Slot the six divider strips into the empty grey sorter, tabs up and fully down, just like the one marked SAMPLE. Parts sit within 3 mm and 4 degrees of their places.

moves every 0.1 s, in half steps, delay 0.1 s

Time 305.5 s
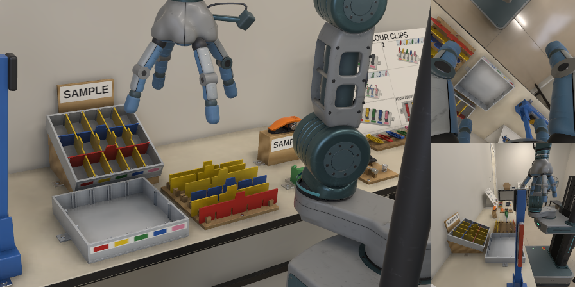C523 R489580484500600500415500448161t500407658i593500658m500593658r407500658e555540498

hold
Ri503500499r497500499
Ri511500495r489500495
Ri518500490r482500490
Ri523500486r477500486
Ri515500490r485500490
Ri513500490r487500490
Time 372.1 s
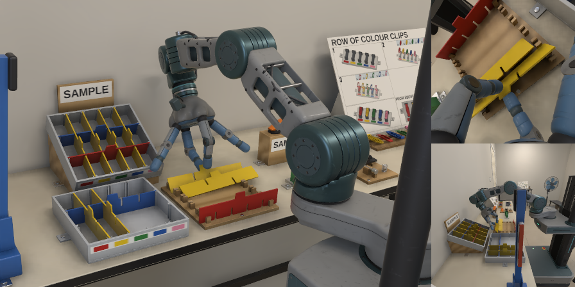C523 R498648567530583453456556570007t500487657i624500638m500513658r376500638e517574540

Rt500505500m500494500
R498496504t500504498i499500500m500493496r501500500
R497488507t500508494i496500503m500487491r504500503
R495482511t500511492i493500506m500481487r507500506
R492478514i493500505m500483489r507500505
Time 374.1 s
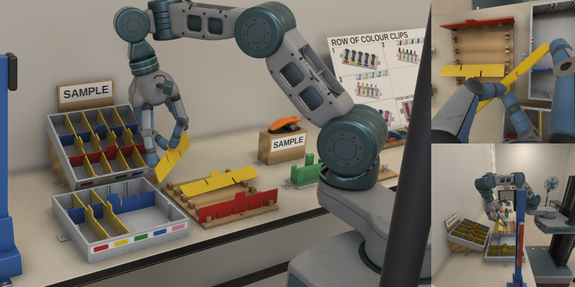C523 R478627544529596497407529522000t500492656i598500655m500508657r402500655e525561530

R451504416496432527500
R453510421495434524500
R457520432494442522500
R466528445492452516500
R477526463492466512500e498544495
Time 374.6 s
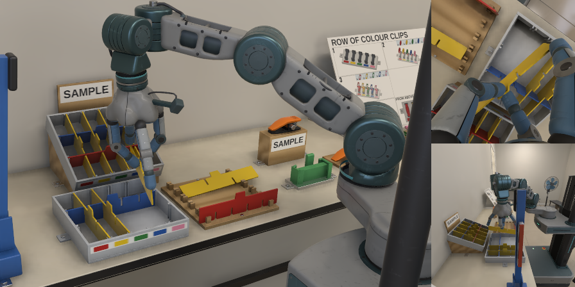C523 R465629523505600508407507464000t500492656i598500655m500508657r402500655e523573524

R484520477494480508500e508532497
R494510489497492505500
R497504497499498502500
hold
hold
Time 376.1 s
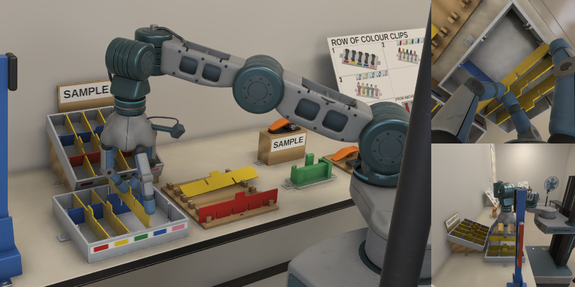C523 R461639517497600503415499447000t500492656i598500655m500508657r402500655e523585524

R498512504495500497500
R499506502496500498500
hold
Rm500482489
hold
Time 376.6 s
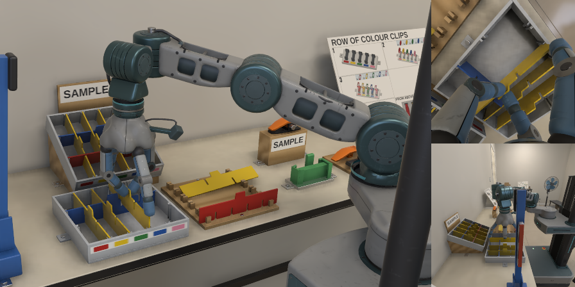C523 R461641517499600500415499447000t500492656i598500655m500508657r402500655e523585525

R500502500
R499512502498500499500
R499520502
R499524502
R500522500
R502518501
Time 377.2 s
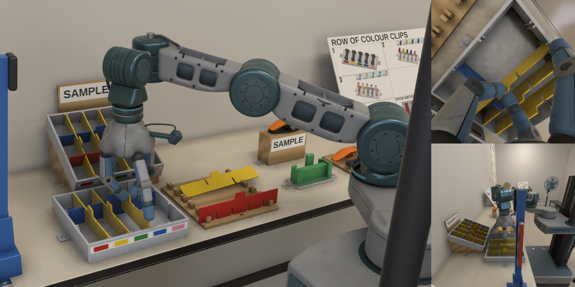C523 R461644517499600499415499447000t500492657i598500655m500508657r402500655e522588525

R500514500
R501508498
hold
hold
R500502500
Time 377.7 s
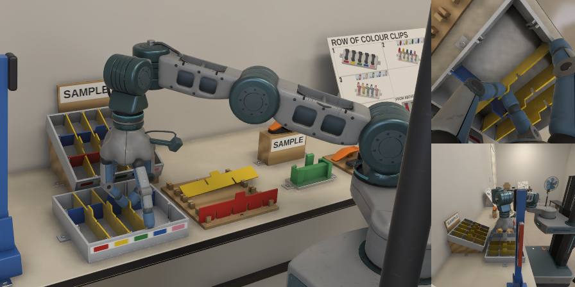C523 R461647517499600499415499447000t500492656i598500655m500508657r402500655e522591526

Rt500508496m500486492
Rt500503499m500495498
Rt500499500m500501500
Rt500497500m500503500
Rt500495499m500505499
Rt500493500i512500493m500506500r488500493
Rt500495500i518500489r485500491
Rt500498501r481500488
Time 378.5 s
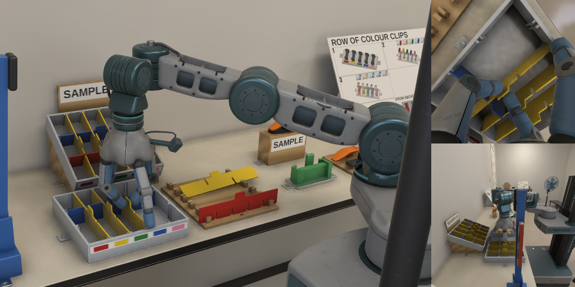C523 R461647517499600499415499447010t500485657i603500653m500514657r397500653e522591526

R500496500i512500492r485500490
R499474502t500500501i508500494
R500448504501502498500i507500495r487500490
R508444512503508497500i506500495r486500489
R517460521505518494500i505500496r494500495
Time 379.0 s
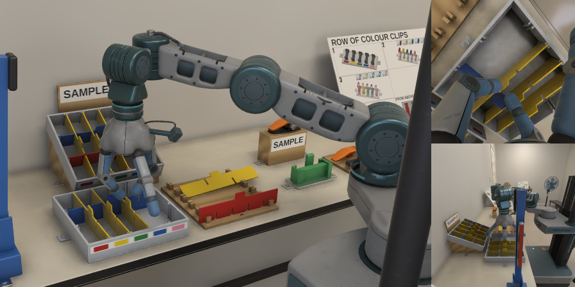C523 R461641518500600499414500448013t500484658i621500641m500516658r380500641e522586525

R526476539506530487500
R536486552507542481500
R545494560506550477500
R550498565505554476500
R552500570501556474500
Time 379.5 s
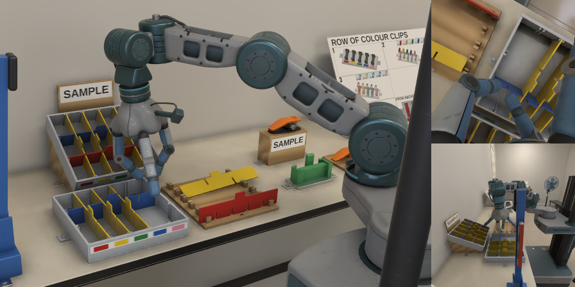C523 R471636530516599502403516481013t500484658i624500638m500516658r375500638e525574528

R551500572499556473500
R549500571496556474500
R549500571496556474500
R546502567493552477500
R542504561492548479500
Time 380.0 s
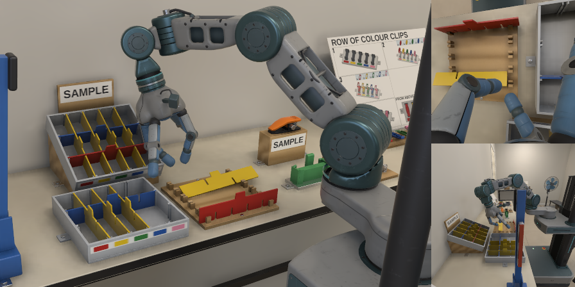C523 R485636549535592484413539530013t500484658i624500638m500516658r375500638e526563534

R544514562489548480500
R548530568488552479500e469542523
R544538567487550481500
R539536560487542485500
R530532545490532489500
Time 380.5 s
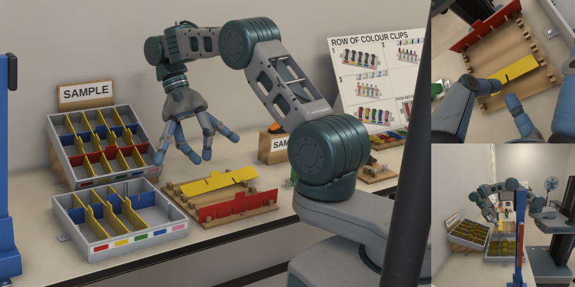C523 R497642564537582455442558557013t500484658i624500638m500516658r375500638e518569538

R521528532494522493500
R511520518497512497500
hold
hold
hold
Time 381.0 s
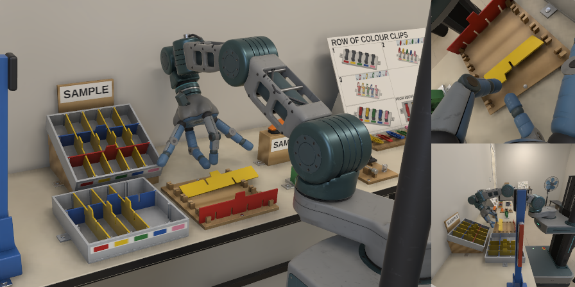C523 R501647570533578446453563562013t500484658i624500638m500516658r375500638e519580546

R501502498
R505508494
R510514487
R513516482
R511514481
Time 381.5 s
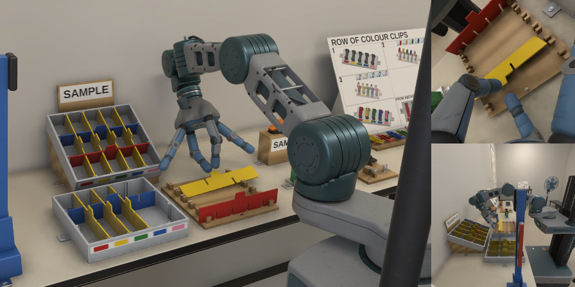C523 R503649568533578446453563562013t500484658i624500638m500516658r375500638e519579545

R511510481
R512506483
R507502490
R502496496
R500494496501502498500
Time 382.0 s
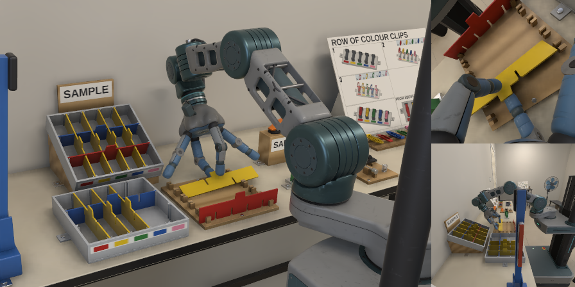C523 R505651564533578447453563562013t500484658i624500638m500516658r375500638e519575542

R502490496503502499500
R502490496
R503490495503502499500
R503492495504502500500
R503490495504504500500
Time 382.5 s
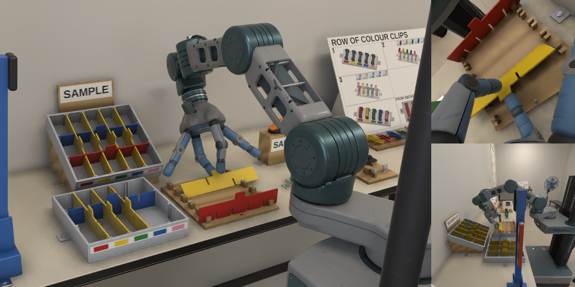C523 R506649563533579448455562565013t500484658i624500638m500516658r375500638e520572540

R505490494504504500500
R505492494504504500500
R503496495504502500500
hold
hold
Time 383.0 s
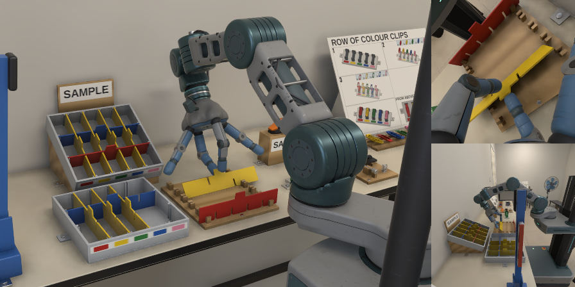C523 R506647561531581450456559568013t500484658i624500638m500516658r375500638e521568537

hold
hold
R501504503t500506500m500495500
R500506504
Rt500506500m500495500
R499500502t500506500m500494500
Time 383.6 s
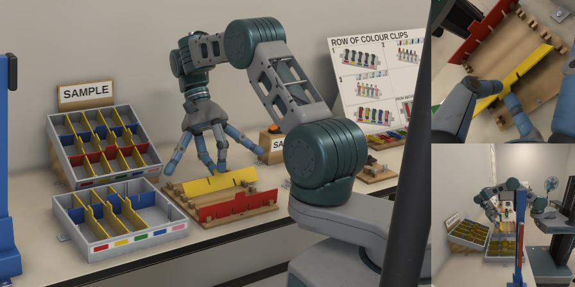C523 R506648562531581450456559568006t500488658i624500638m500513658r375500638e521569537

R498492504m500494500
R497482507t500502499m500498499
R494474508t500506496i499500501m500492495r502500502
R493470510t500510493i496500504m500485490r505500505
R497462507t500512492i493500506m500481488r507500506
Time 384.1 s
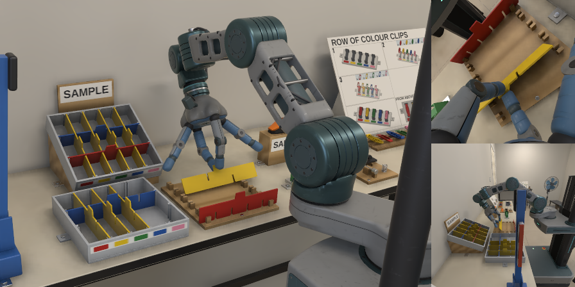C523 R506645563531581450456559568000t500492658i624500638m500510658r376500638e521568538

R497454501500498500500i493500506r507500506
R491456487503488503500i493500506r507500505
R479462475508474506500i493500505r507500505
R467466461511460509500i493500505r507500505
R460466453514450513500i494500504r507500505
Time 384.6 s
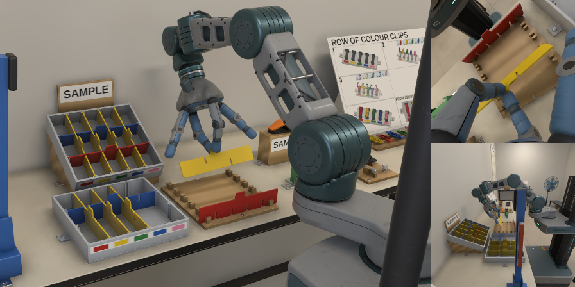C523 R503635562534583456449556566000t500493657i615500646m500509657r386500646e524562535

R456472447515446516500i493500505r507500505
R457478445513444519500i493500504r507500504e536488499
R459484446511444520500e524506505
R456490442507442523500t500511494i499500500e513522501
R452498436506436525500i497500501r504500502
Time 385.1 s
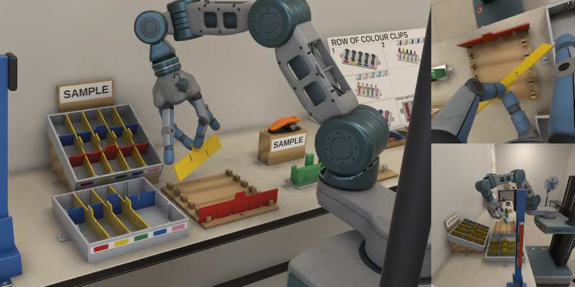C523 R491627549536592487416538538000t500493657i605500653m500509657r396500653e532556532

R449502433503430528500i496500502r505500502
R444504426499424530500i495500503r505500502
R444508426497424531500i495500503r504500502
R450520435494432528500e504562482
R459528450492446523500i499500500e510564487
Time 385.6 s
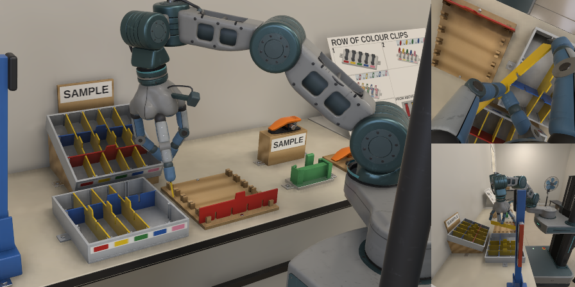C523 R477628531512599507404514477000t500493657i600500655m500509657r402500655e531568528

R472526465492462516500
R481520478495476511500
R491512491i499500500
R498504499499498502500
R500500500
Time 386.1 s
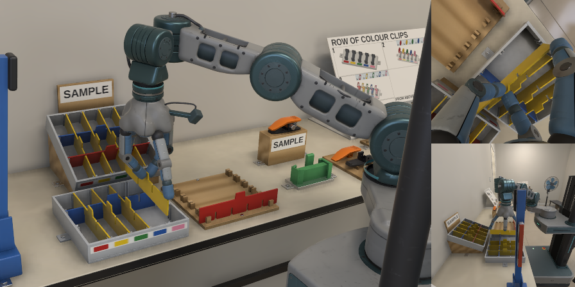C523 R469633522498600504415500448000t500493657i598500655m500509657r403500656e532579526

hold
hold
R499510502498500499500
R501518503496500498500
R501522503
R502520501
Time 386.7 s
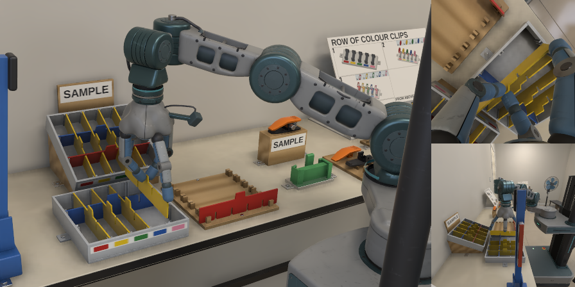C523 R469635522498600503415500448000t500493657i597500656m500509657r403500656e531581527

R502514496
R502508496
R501506498e508506497
R500508500497500497500e511502496
R499510502495500496500e501498503
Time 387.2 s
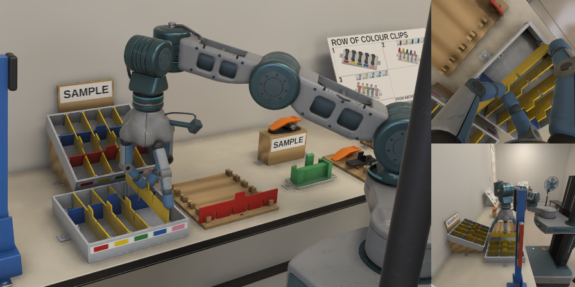C523 R470639522498600503415500448000t500493657i597500656m500509657r402500656e532584527

R498512504495500497500
R499508502496500498500
hold
hold
R500510500498500499500
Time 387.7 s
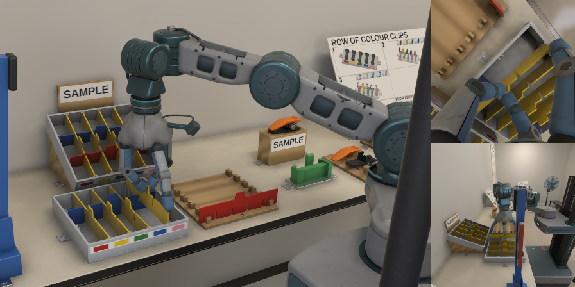C523 R469641523501600499415500448000t500493657i597500656m500509657r402500656e532584527

R499520502
R499526502
R500524500
R500518500
R500512500
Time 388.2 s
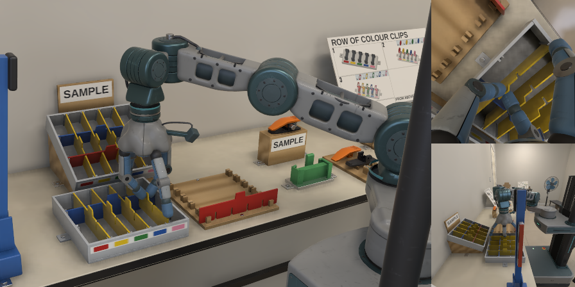C523 R469645523501600499415500448000t500493657i597500656m500509657r402500656e531588528

R500508500
hold
R500502500
hold
Rt500508496m500486492
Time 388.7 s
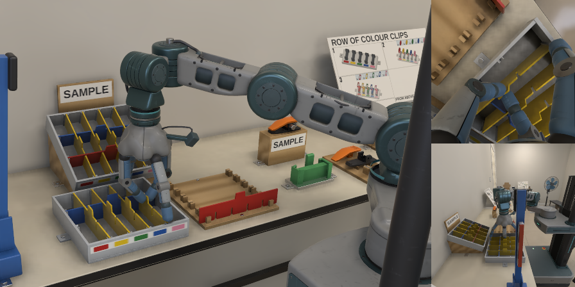C523 R469647523501600499415500448000t500493657i597500656m500509657r402500656e531590528

Rt500503499m500495498
Rt500499500m500501500
Rt500497500m500503500
Rt500496499m500504499
hold
Rt500498500m500501500
hold
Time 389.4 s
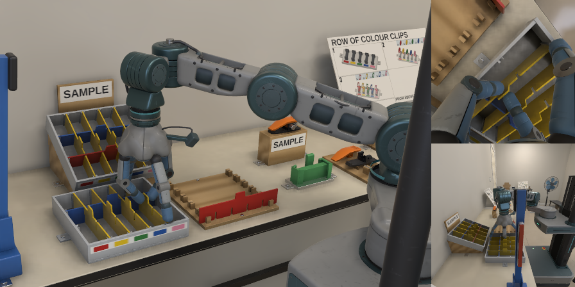C523 R469647523501600499415500448006t500488657i597500656m500513657r402500656e531590528

R500496500
R500474500
R502452501500502500500
R514450502500512500500t500499500i512500493m500501500r487500493
R530462503500526500500i515500492r483500490
R549474507500544500500i519500488r483500490
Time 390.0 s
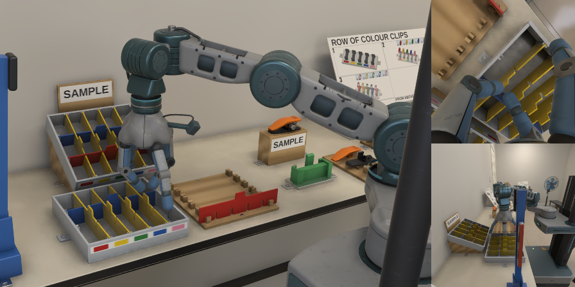C523 R470640523501600499413500451007t500487657i599500655m500513657r400500655e533582528

R565480508500560500500i515500490r487500490
R579488510500572500500t500499500i511500492r489500491
R587496511501578498500i508500494
R590500510501582498500i505500496r495500495
R590502510498584499500
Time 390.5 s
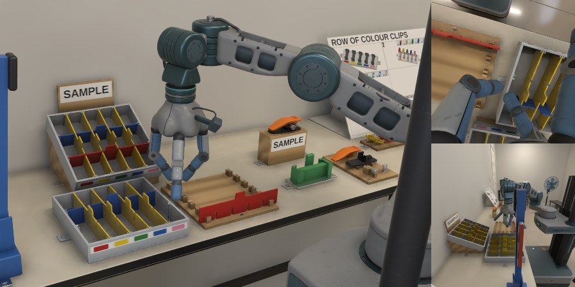C523 R488635525500600500400500505009t500486657i621500641m500514657r379500641e552579525

R592500511498582499500
R590502510499580497500
R577508509501572498500e557504467
R565514508499560497500e539512483
R549520509499544497500e521514498
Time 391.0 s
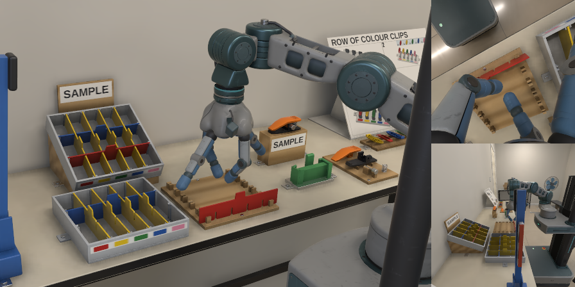C523 R511635528499600500429499571009t500486657i624500639m500514657r376500639e573580515

R533522504499528497500e508514506
R516514503499514497500e500510509
R506506501e499500506
Re498498504
hold
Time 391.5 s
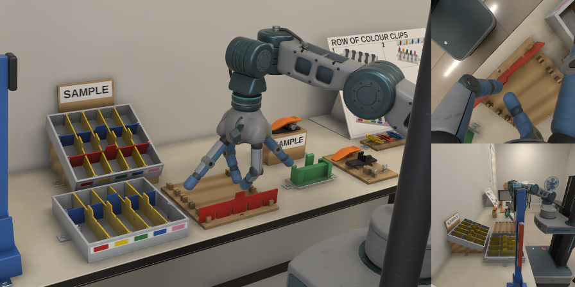C523 R518639529500600500448500585009t500486657i624500639m500514657r376500638e576583515

hold
R500518500
R500534500
R500536500
R500526500
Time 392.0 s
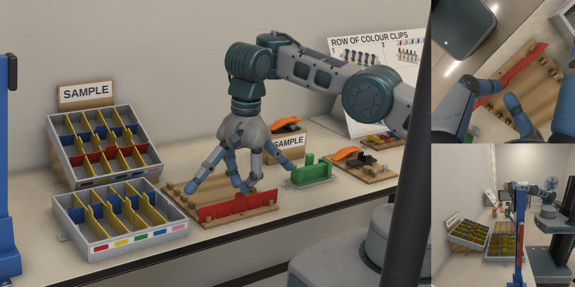C523 R518643529501600500448500585009t500486657i624500639m500514657r376500638e576586515

R500514500
hold
hold
hold
Rt500504500m500496500
hold
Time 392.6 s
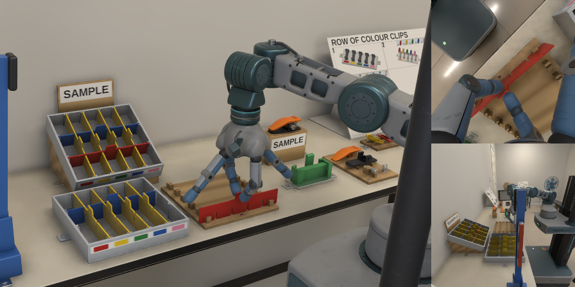C523 R518646529501600500448500585009t500486657i624500639m500514657r376500638e575590515

Rt500504500m500496500
Rt500504500m500495500
Rt500504500
Rt500501499m500497498
Rt500505496i498500502m500490494r502500502
Rt500509493i495500505m500484489r505500505
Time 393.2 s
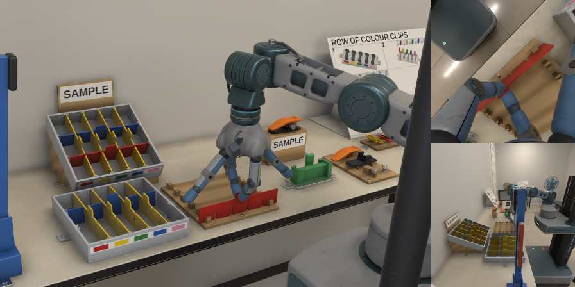C523 R518646529501600500448500585000t500491658i624500639m500510658r376500638e575589515

R500490500t500511493i493500506m500483489r507500506
R500474500t500510494i493500506m500484490r507500506
R500450500t500510495i493500506r507500506
R500428500i493500505r507500505
R493428497i494500504r506500504
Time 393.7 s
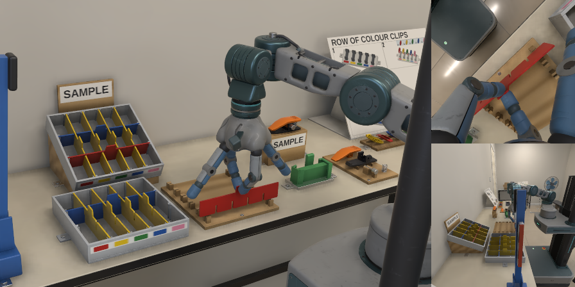C523 R518641529501600500448500585000t500491656i616500645m500508656r384500645e575584516

R481448493
R462472487499500502500i494500504r506500504
R444490479i493500504r507500504
R428498474499500502500
R417500471
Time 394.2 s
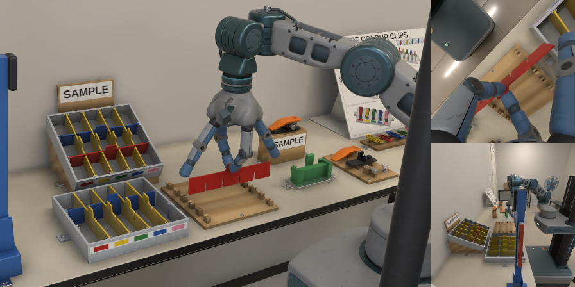C523 R511629526500600499448501585000t500491656i607500651m500508656r393500651e572573518

R413500469498500504500i496500502r504500502
R412500466i496500502r504500502
R412500466500500504500
R409500467i497500501r504500502
R411500468500500504500
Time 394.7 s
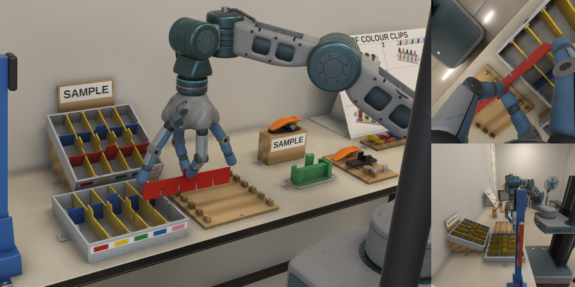C523 R489629518499600498448501585000t500491656i600500655m500508656r400500655e555572520

R411498468i498500501
R417502471500500504500
R427510473
R445516481500500504500
R462518487
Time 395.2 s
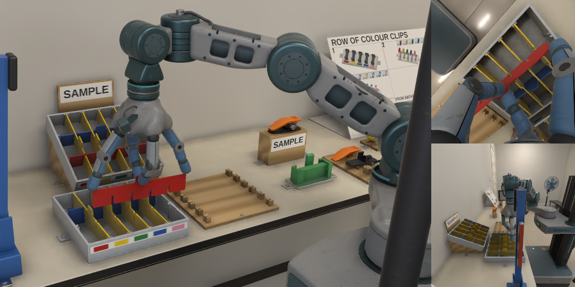C523 R467630510498600497448501585000t500491656i598500656m500508656r402500656e536573519

R477516494
hold
hold
hold
hold
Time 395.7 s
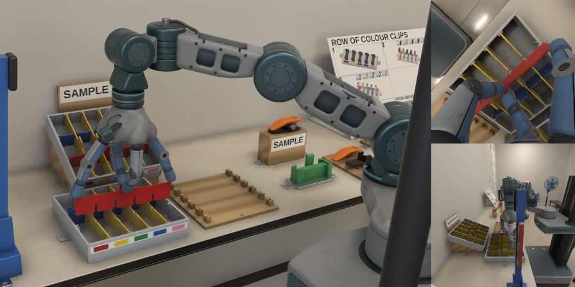C523 R461633508496600497448500585000t500491656i598500656m500508656r402500656e532577518

hold
R500510500
R500518500
R500522500
R500520500502500501500
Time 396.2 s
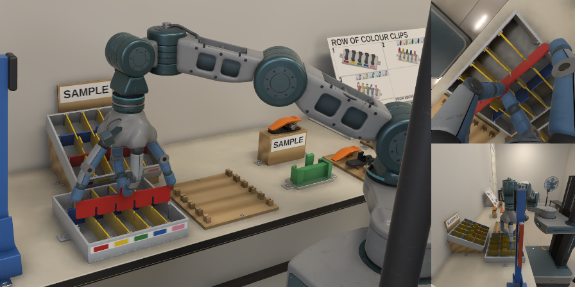C523 R461636508496600497448500585000t500491656i598500656m500508656r402500656e532579518

R502514501
R504508502
R504506502501500498500
R500508500502500496500
R496510498503500495500
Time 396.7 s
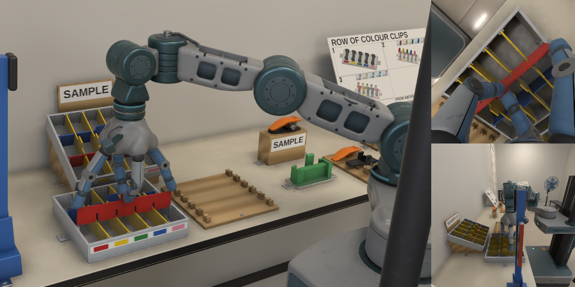C523 R461639508496600498448500585000t500491656i598500656m500508656r402500656e532583517

R496510498503500495500
hold
R500502500
hold
hold
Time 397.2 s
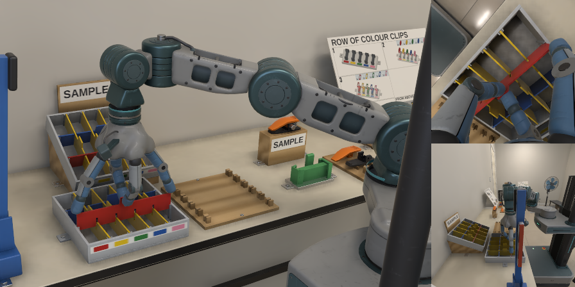C523 R461641508499600500448500585000t500491656i598500656m500508656r402500656e529584517

R498512499501500498500
R498522499
R498526499
R500522500
R500518500
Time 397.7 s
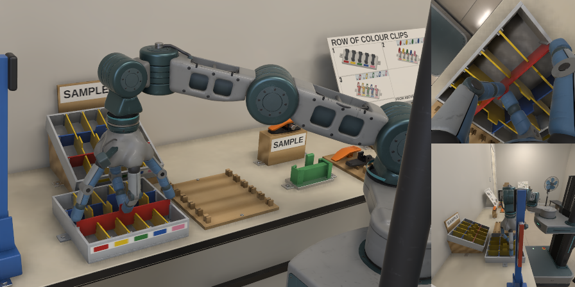C523 R461645508500600500448500585000t500491656i598500656m500508656r402500656e529588517

R500514500
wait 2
R500502500
hold
Rt500508496m500489494
Rt500503499m500496498
Rt500499500m500501500
Rt500497500m500503500
Rt500495500m500505500
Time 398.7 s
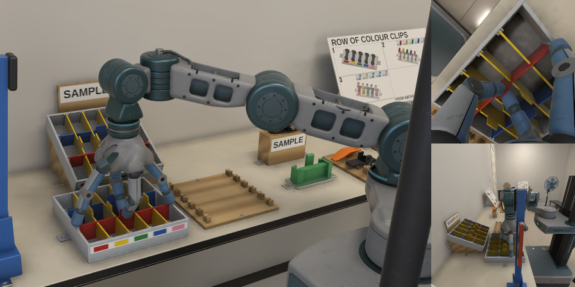C523 R461647508500600500448500585000t500491657i598500656m500509657r402500656e529591517

Rt500481500i512500493m500519500r487500493
Rt500481500i513500493m500520500r485500492
Rt500486500i524500483m500516500r483500490
Rt500495501i517500488r489500492
Ri512500490r493500494
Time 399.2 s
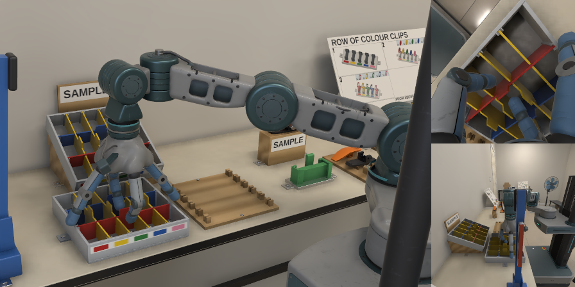C523 R461648508500600500448500585038t500471657i611500648m500528657r389500649e529591517

R500494500r494500495
R500472500i502500498r494500495
R503448499r495500495
R507428499r496500496
R513416495
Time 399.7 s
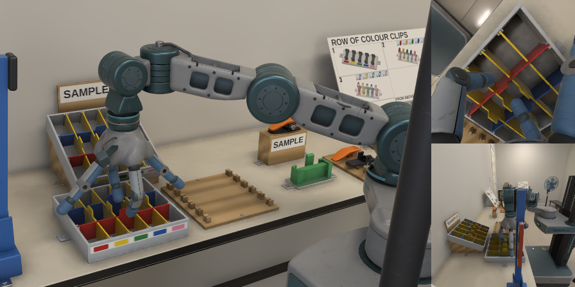C523 R461642508500600500448500585042t500470658i624500639m500531657r379500641e529586517

R527406490
R539406487
R543424487
R538448489
R524474491
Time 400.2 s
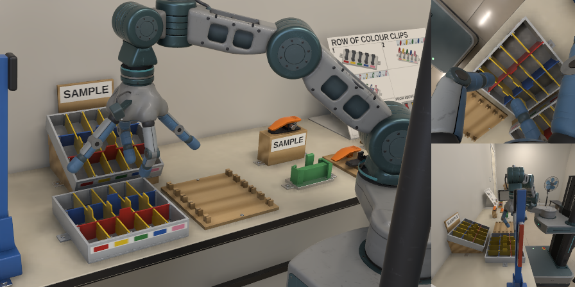C523 R468619505500600500448500585042t500470658i624500639m500531657r376500639e537564515

hold
hold
hold
hold
hold
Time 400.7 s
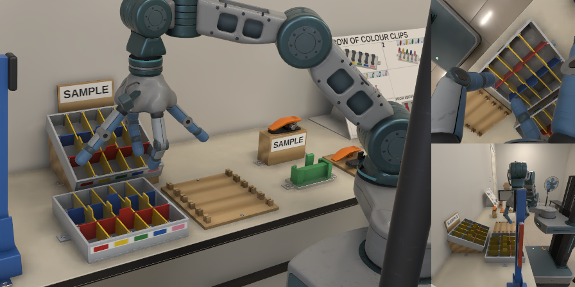C523 R471616504500600500448500585042t500470658i624500639m500531657r376500639e540560514

hold
hold
hold
hold
hold
